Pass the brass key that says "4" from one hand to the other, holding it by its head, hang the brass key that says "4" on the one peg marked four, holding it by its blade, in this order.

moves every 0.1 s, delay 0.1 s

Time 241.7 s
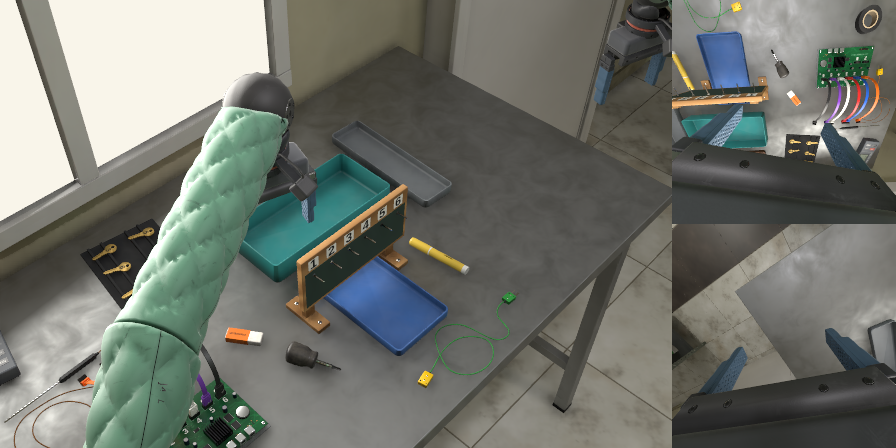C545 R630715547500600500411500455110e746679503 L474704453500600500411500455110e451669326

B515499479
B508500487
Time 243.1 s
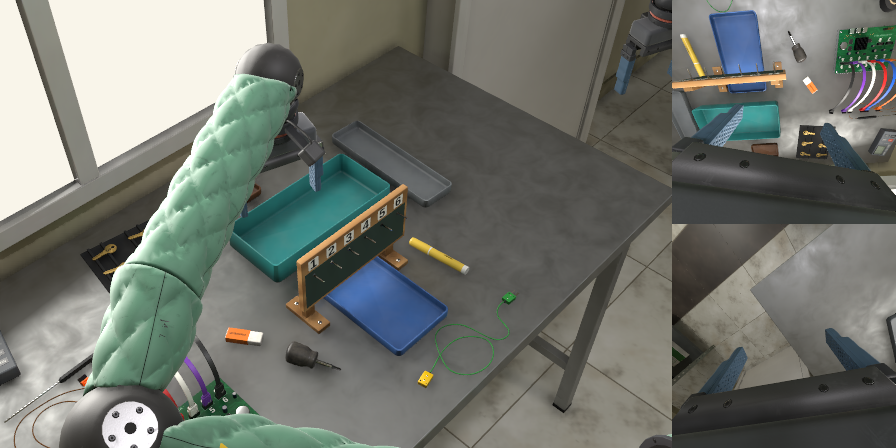C545 R639714552500600500409500460110e754679501 L475705468500600500412500452097e447669346

L474512510500481500460
L474512510500481501467e501499512
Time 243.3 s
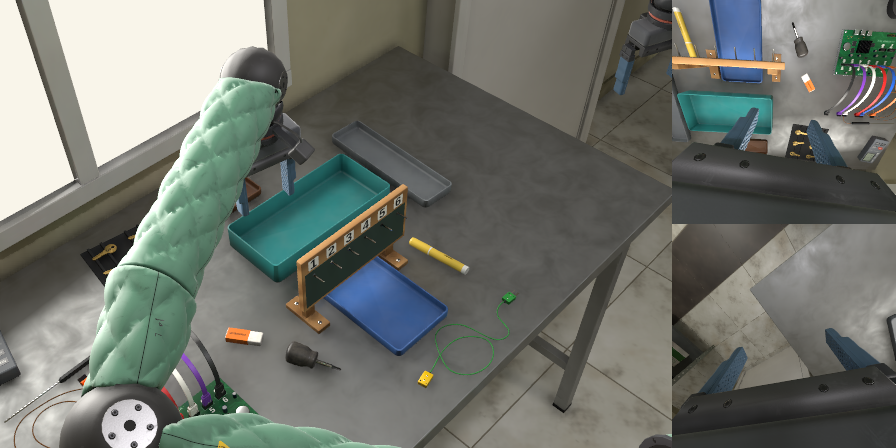C545 R639715552500600500409500460110e754679501 L468709471501600499422500438047e447671347

L475511510500482501500
L474510510501482501500
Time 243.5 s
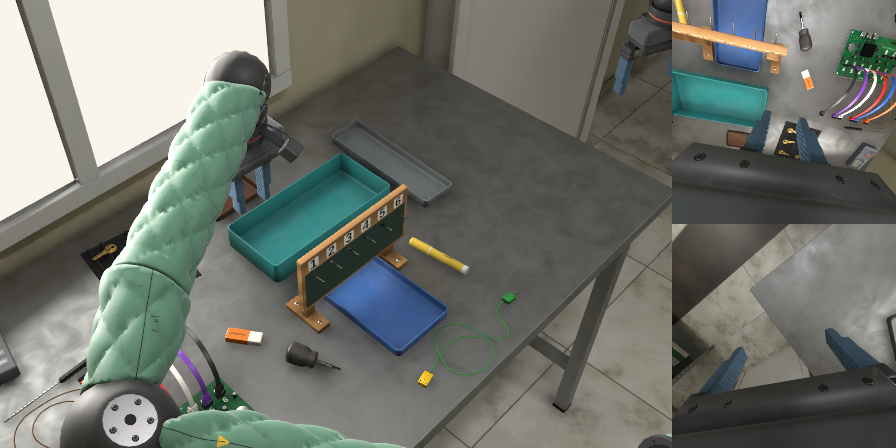C545 R639715552500600500409500460110e754679501 L462712473500600499431500428035e447670348

L473512510501481500500
L474512509500481500500
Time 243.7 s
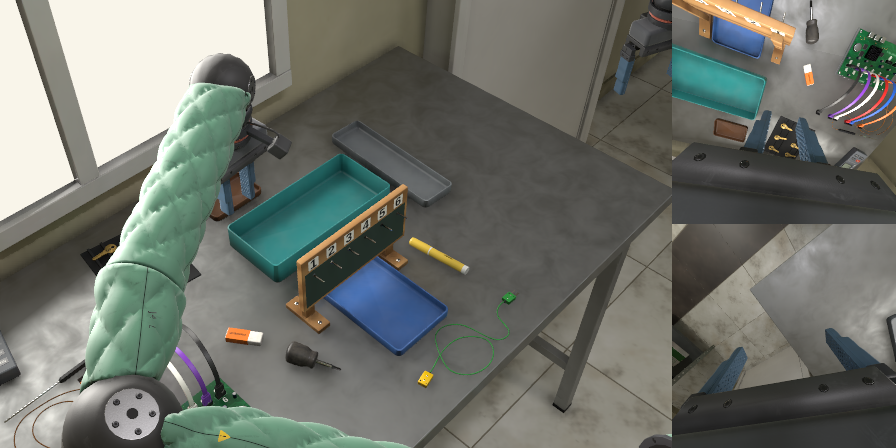C545 R639715552500600500409500460110e754679501 L456714476500600500442500419035e446671349

L474512510500482500500e501500516
L474511510500482501500e502499516
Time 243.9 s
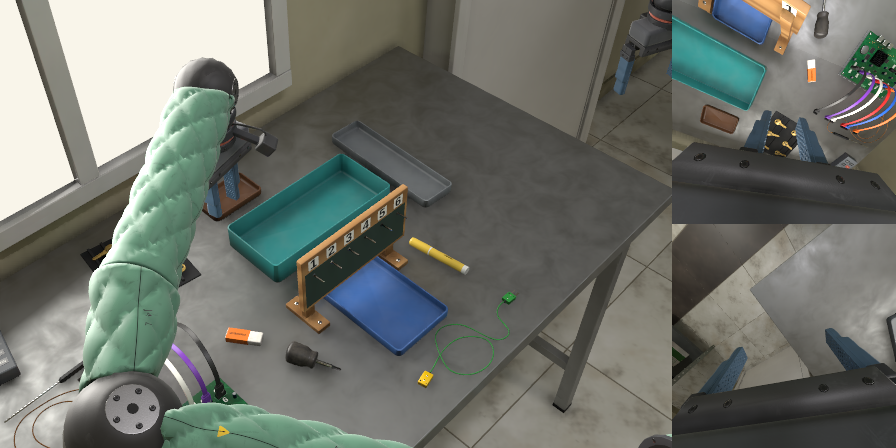C545 R639715552500600500409500460110e754679501 L450717478501600499453500411035e446672351

L474512510500481501500e501502517
L474513510501481501500e501502518
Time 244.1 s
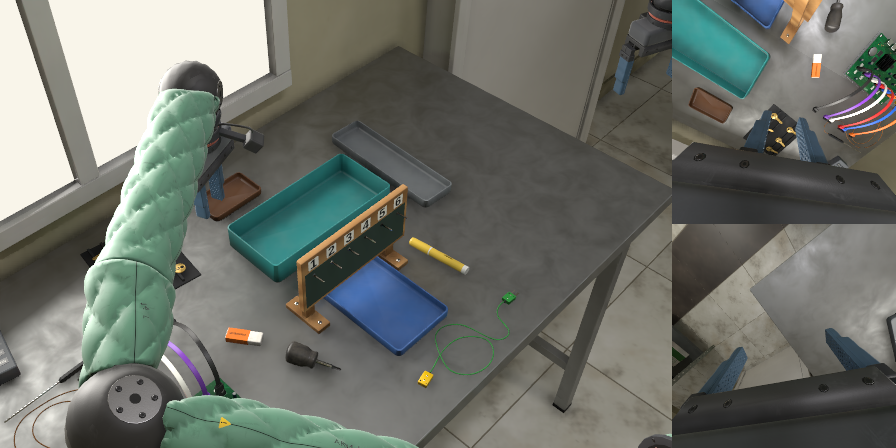C545 R639715552500600500409500460110e754679501 L446720480500600499463499407035e447672352

L474513510501482501500
L475512509500482501500
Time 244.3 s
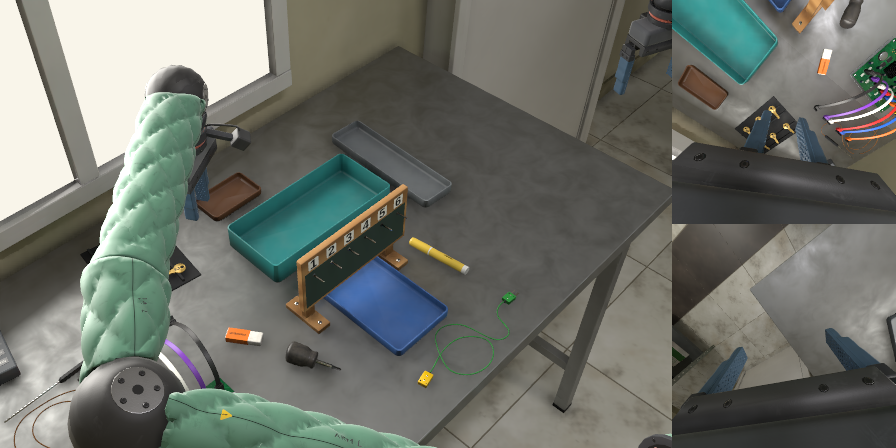C545 R639715552500600500409500460110e754679501 L440723482500600500477500403035e447672354

L476513509500482500500
L475514510500481500500
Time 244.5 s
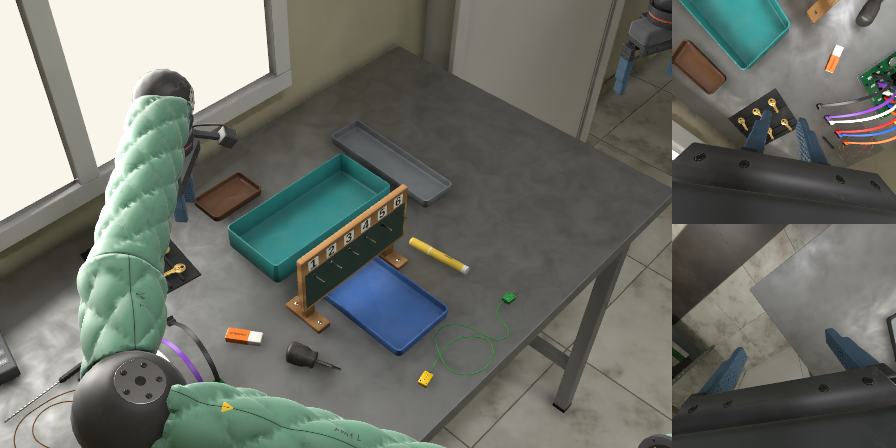C545 R639715552500600500409500460110e754679501 L434726484500600499490499400035e447673357

L475515510501481501500e499513522
L476516509501482501500e498517521
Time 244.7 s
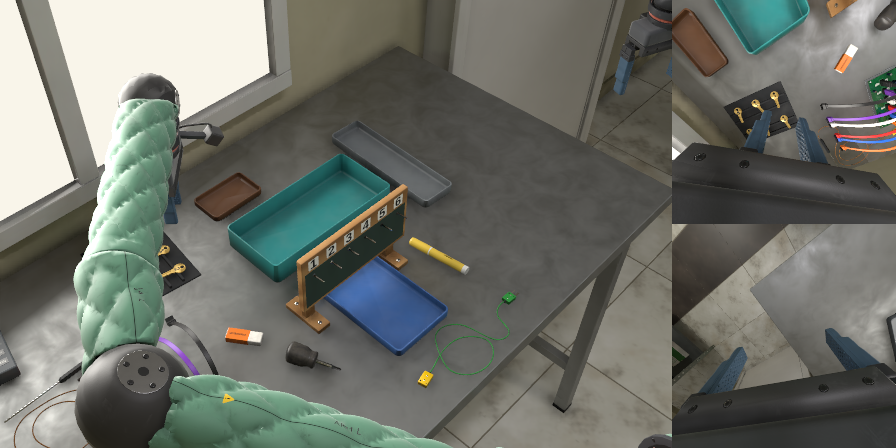C545 R639715552500600500409500460110e754679501 L429729487501600499505499400035e447674360

L475518508500482500500
L476518509500482500500
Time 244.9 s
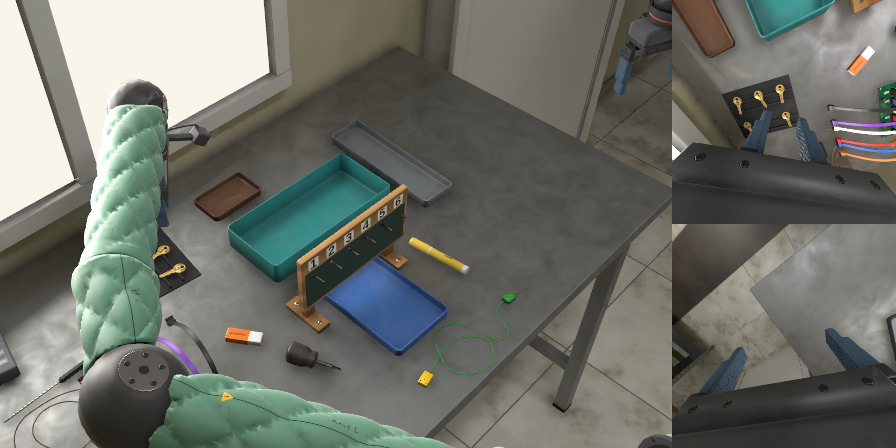C545 R639715552500600500409500460110e754679501 L423734489500600500518500402035e446677362

L477521509500481501500
L478523509500481501500
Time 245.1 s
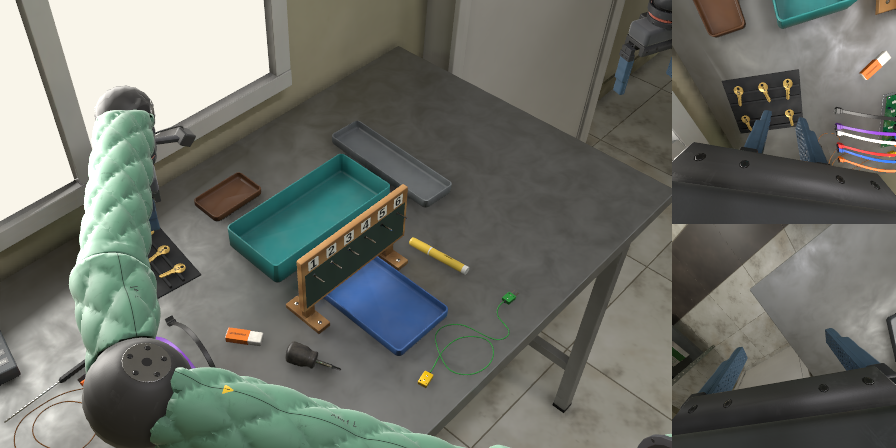C545 R639715552500600500409500460110e754679501 L417738491501600499532499405035e446679366

L478524509501482501500e503509526
L478525508501482501500
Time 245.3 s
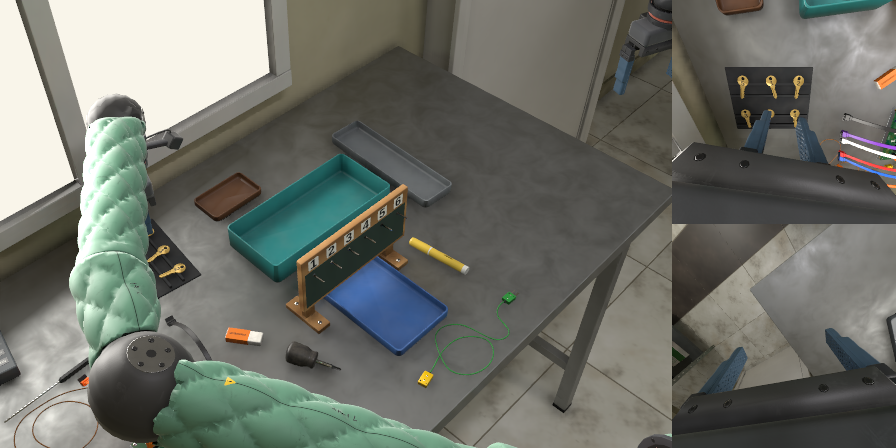C545 R639715552500600500409500460110e754679501 L411745494500600500548499412035e446682371

L484519506500486501500
L489513504500490500500
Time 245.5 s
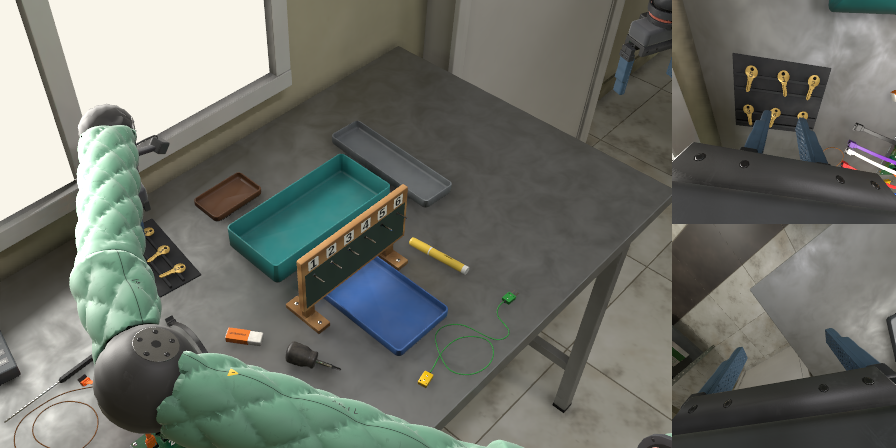C545 R639715552500600500409500460110e754679501 L407750495500600499558499418035e447684374

L495506502
L499500500501498501500
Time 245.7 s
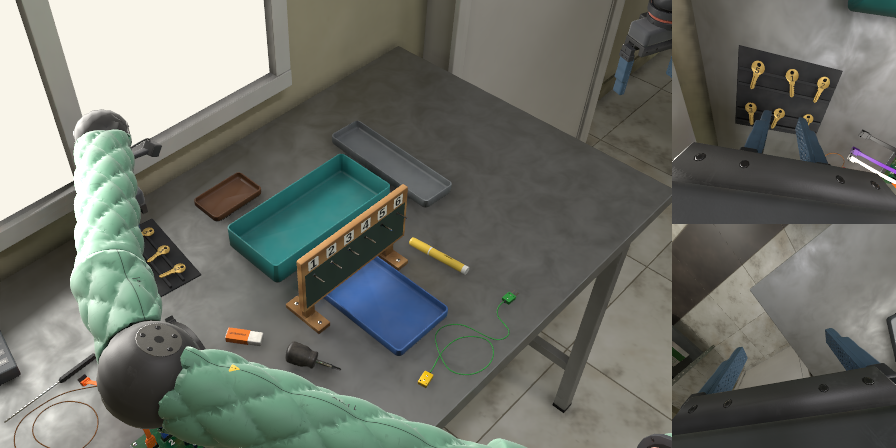C545 R639715552500600500409500460110e754679501 L405753496501600499561499421035e447685375

hold
L501497499
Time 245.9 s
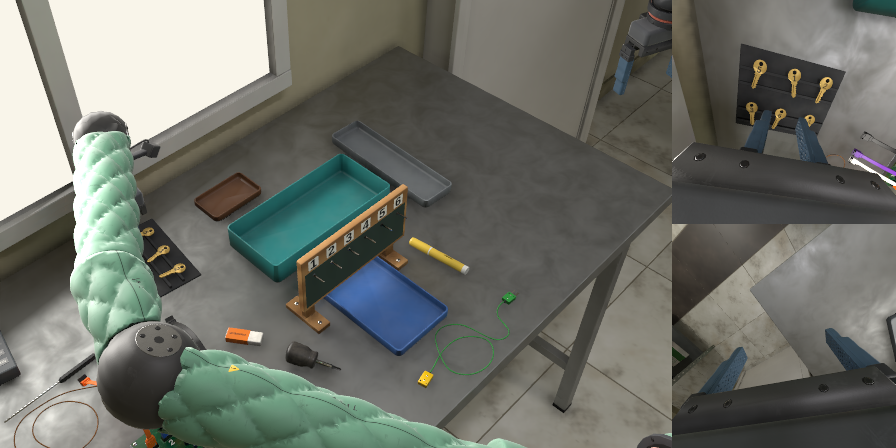C545 R639715552500600500409500459110e754679501 L405752496500600500562500421035e447685375

hold
hold
L502498500
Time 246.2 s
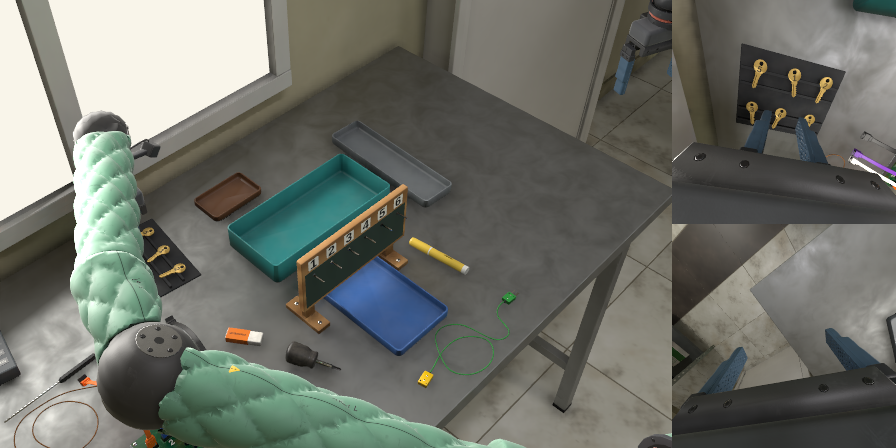C545 R639715552500600500409500460110e754679501 L405752496500600500562500421035e447685375

L503496500
hold
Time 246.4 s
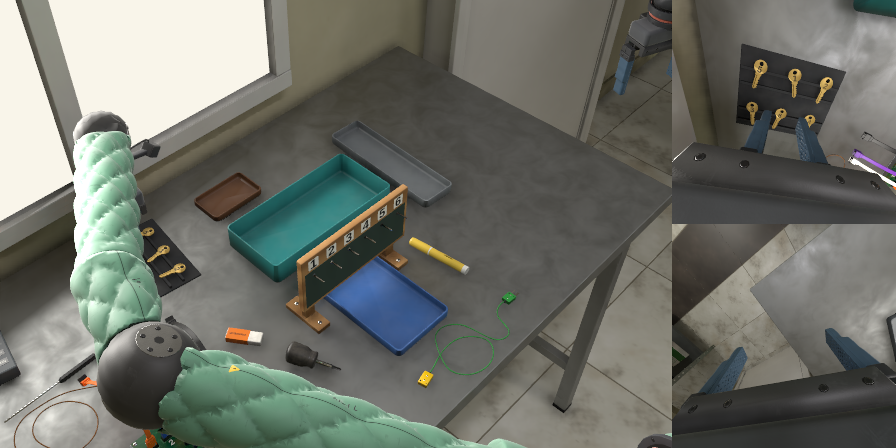C545 R639715552500600500409500460110e754679501 L406752496500600500562500421035e447685375

L501497499
hold
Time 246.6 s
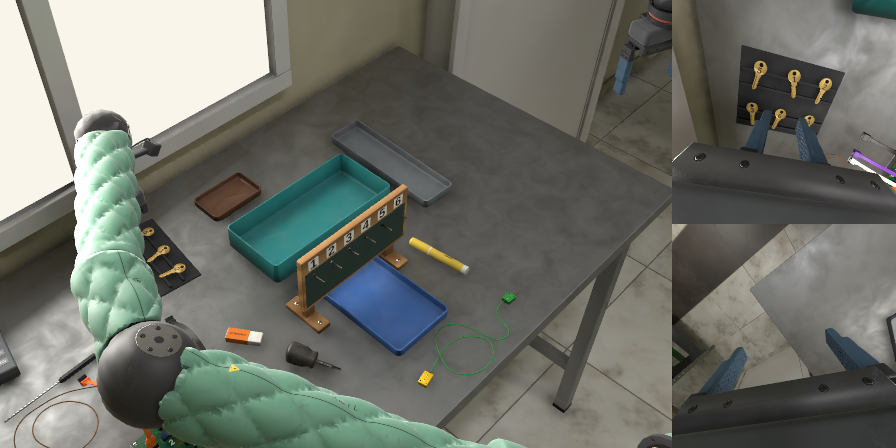C545 R639715552500600500409500460110e754679501 L406752496500600500562500421035e447685375

hold
L504502492
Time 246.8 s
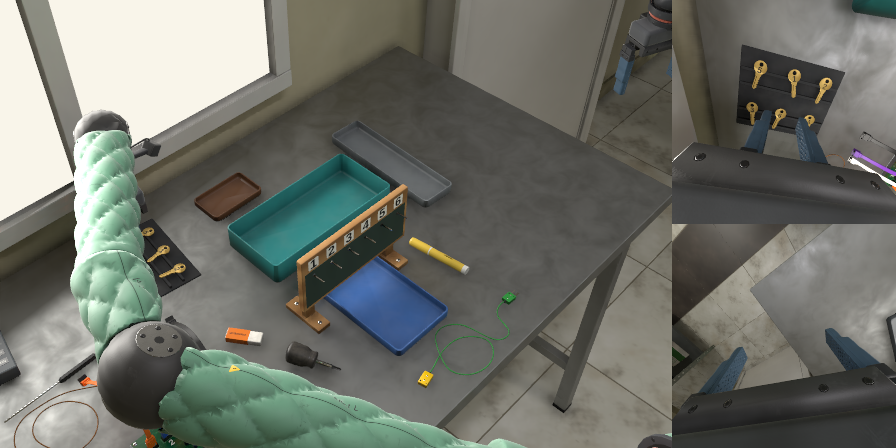C545 R639715552500600500409500460110e754679501 L406752496500600500562500421035e447685375

L508506484
L510510475e492515482
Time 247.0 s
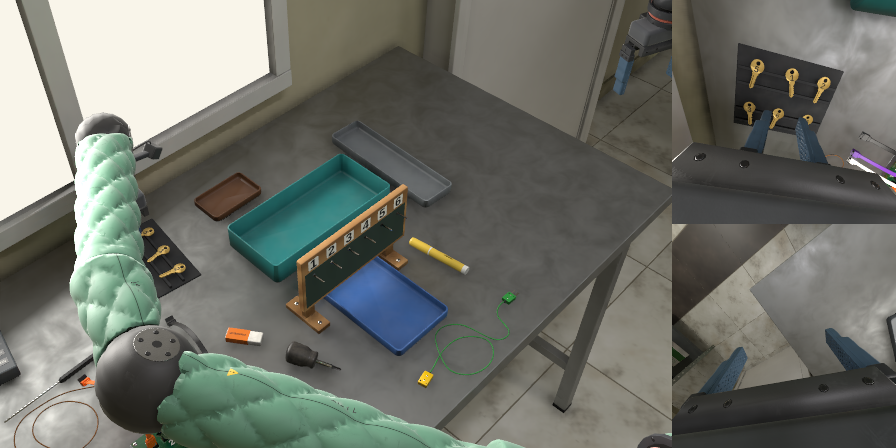C545 R639715552500600500409500459110e754679501 L407753494500600500562500421035e446685374

L512514470500501500500
L511519472
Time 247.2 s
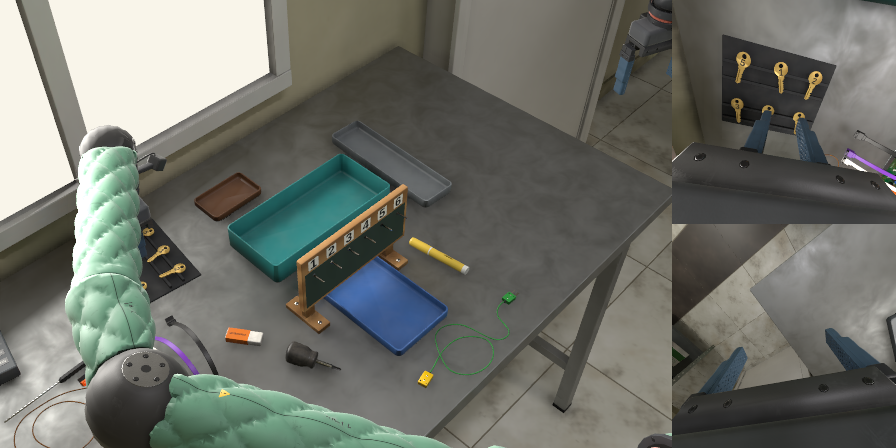C545 R639715552500600500409500460110e754679501 L409757487499600500561500421035e443689364

L509519481
L505517491
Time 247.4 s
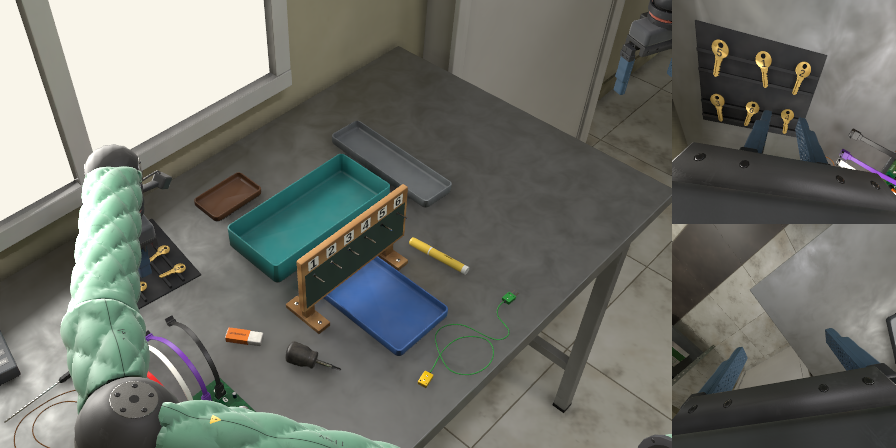C545 R639714552500600500409500460110e754679501 L411760483500600500561501421035e442690361

L503513496
L501506499
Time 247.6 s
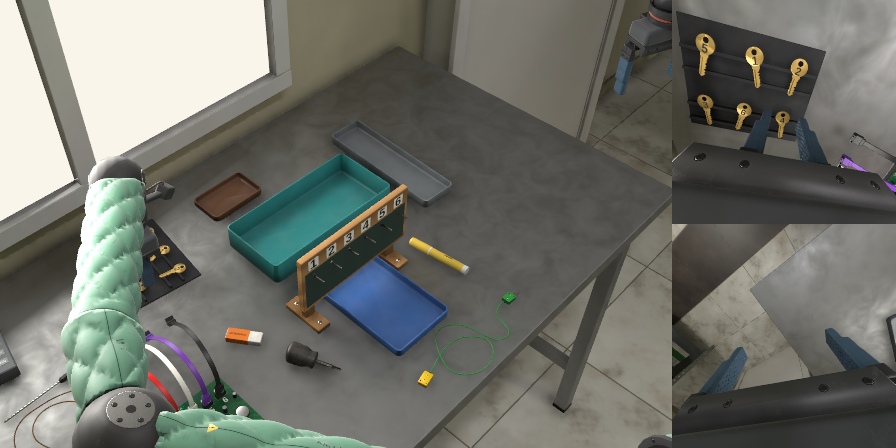C545 R639715552500600500409500460110e754679501 L412764482500600500561500421035e442692359

L501500499
hold
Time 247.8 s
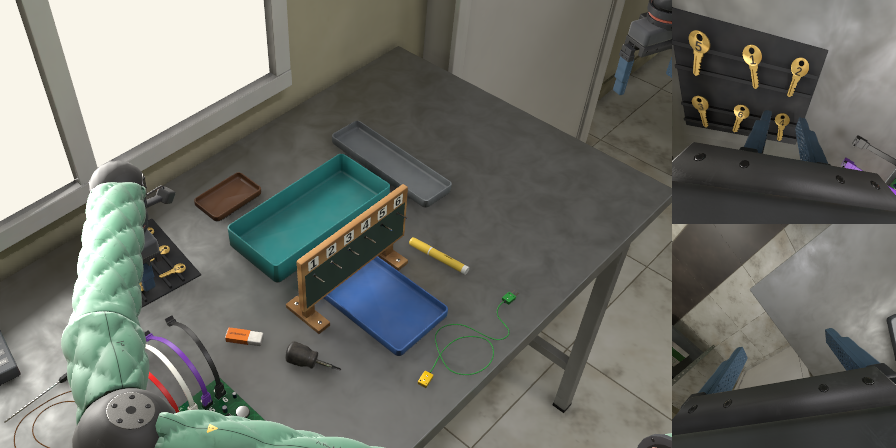C545 R639715552500600500409500460110e754679501 L411766482500600500561500421035e442693359

hold
hold
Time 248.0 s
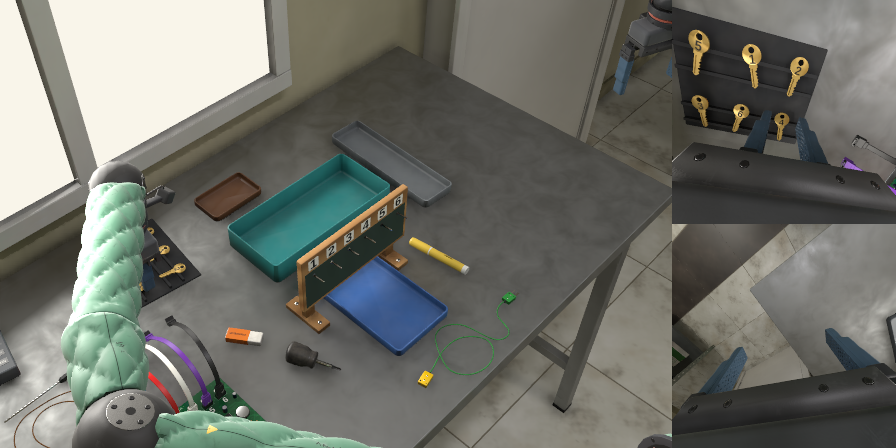C545 R639715552500600500409500459110e754679501 L411766481500600500561500421035e442693358

hold
L501503500
L501509500
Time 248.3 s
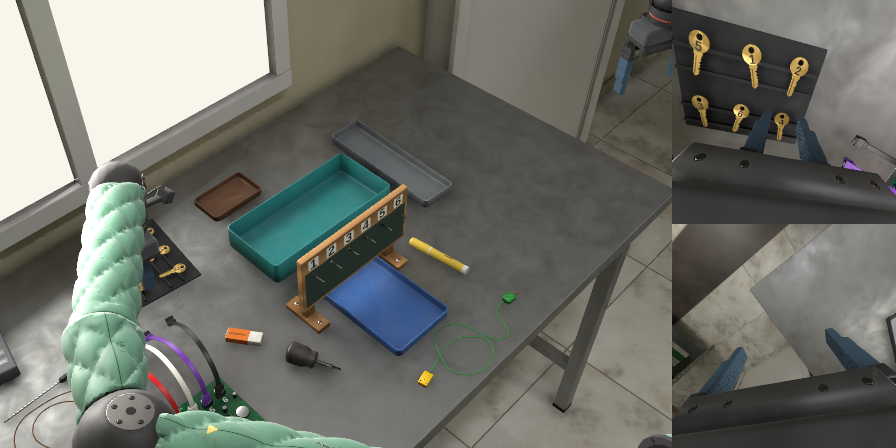C545 R639715552500600500409500460110e754679501 L411766481500600500561500421035e442693359

L501510500
L501508500
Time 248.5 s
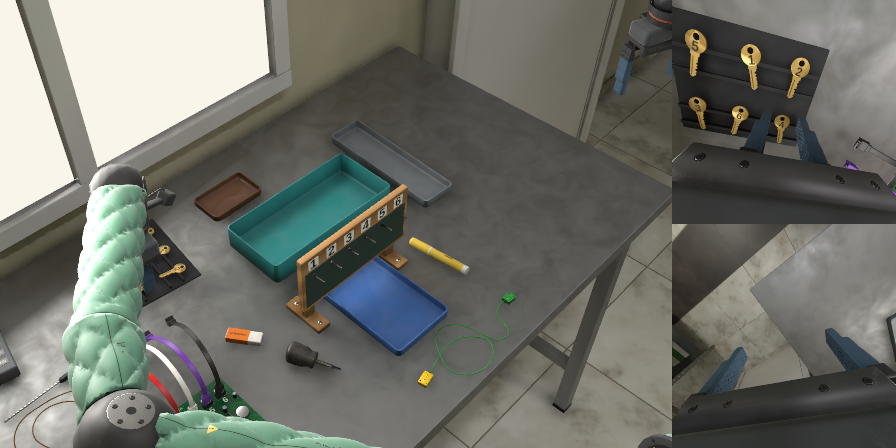C545 R639715552500600500409500460110e754679501 L411768482500600500561500421035e442694359

hold
L501499499
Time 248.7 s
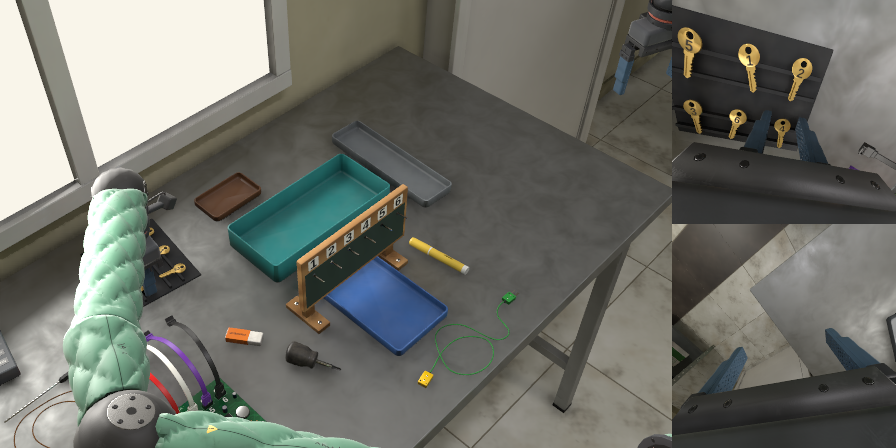C545 R639715552500600500409500460110e754679501 L411770482500600500561500421035e441695359

L501497499500500500464
L501498499
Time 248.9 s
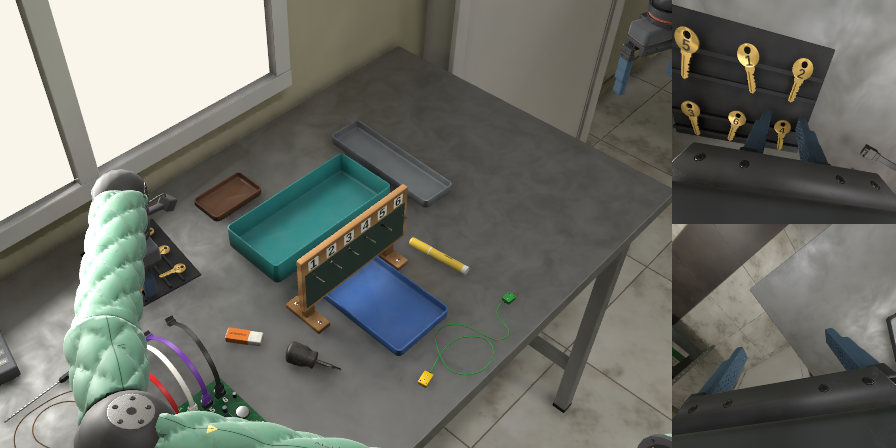C545 R639715552500600500409500460110e754679501 L411770482500600500561500421035e441695359

hold
hold
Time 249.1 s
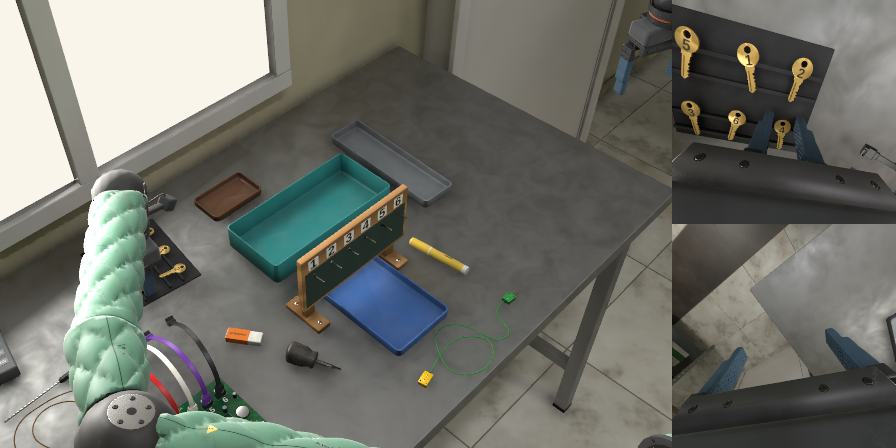C545 R639715552500600500409500460110e754679501 L411770482500600500561500421021e441695359

hold
hold
R493499491497502502460 L501488499
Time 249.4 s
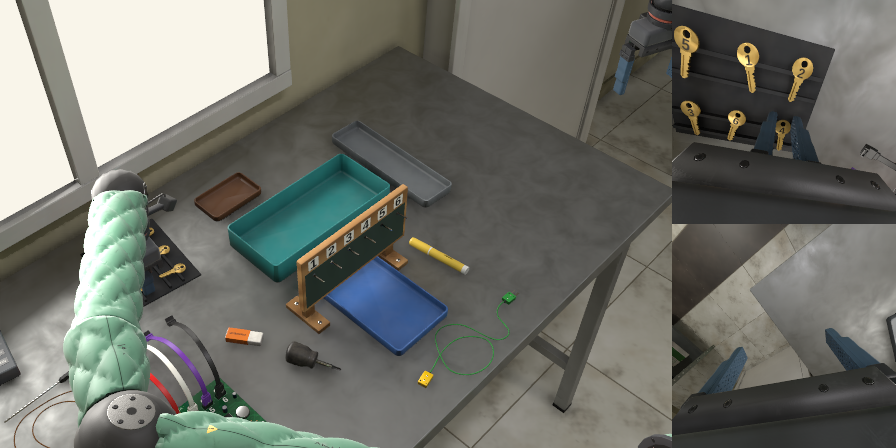C545 R639715552500600500409500460110e754679501 L411770482500600500561500421021e441695359

R484499482494505504460 L501477499e502493508
R473499473491508507460 L501465499e503488508
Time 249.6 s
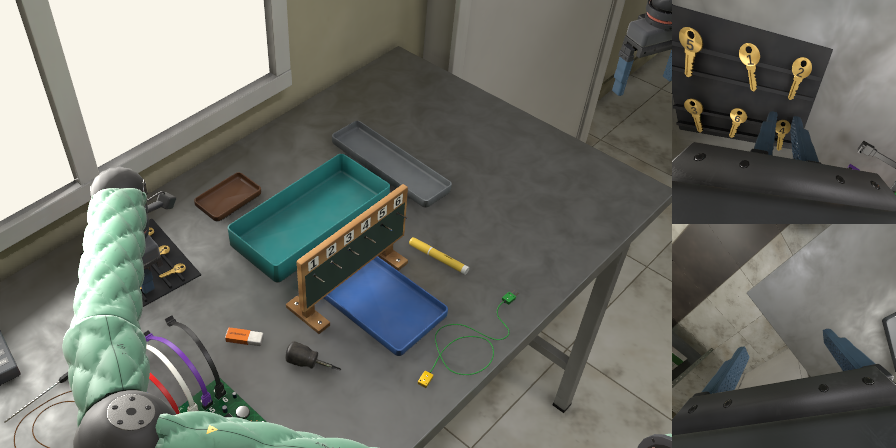C545 R635715549498600496407496463082e752679502 L411766482500600500561500421021e442693359

R465499466489509509460 L502456500e504486508
R462499462488510510460 L505452498500500499500e504486505
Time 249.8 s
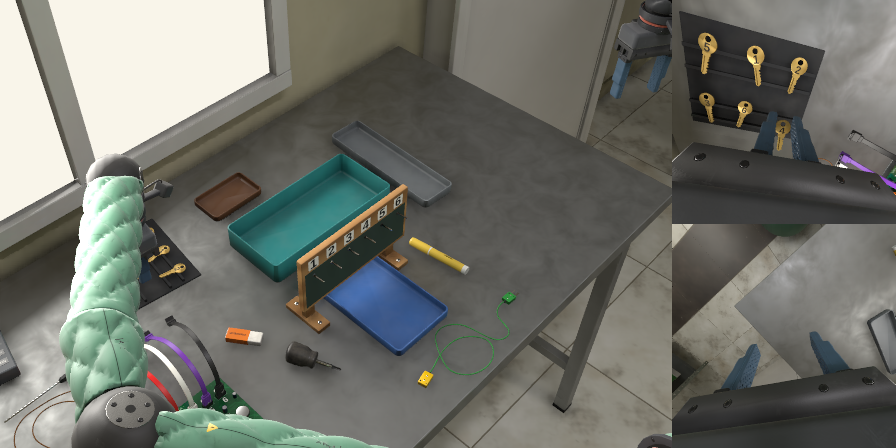C545 R630715543492599490406490468070e752679503 L411760482500600500561500421021e442691358

R461499461487511510460 L509453496502501498500e502489501
R461498462486511510479 L517458492504503497500e501492491
